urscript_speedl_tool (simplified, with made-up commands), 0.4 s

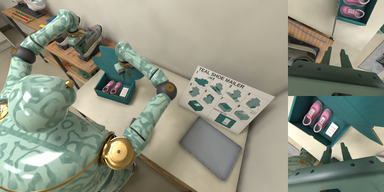R -101 630 516, -3 100 -1, 84 3 54, 30. L -390 576 682, -1 100 -2, -31 -2 -95, 28. Base. Camera 840, 1 85 52, 100 -1 0

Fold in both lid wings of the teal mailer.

right: speedl(in_tool([-0.062, 0.145, -0.099, 0.01, -0.03, -1.26]), a=5)
right: rq_move(185)
left: speedl(in_tool([0.130, -0.053, 0.001, -0.04, 0.01, 0.00]), a=5)
left: rq_move(189)
set_base([0.000, 0.000, 0.000])
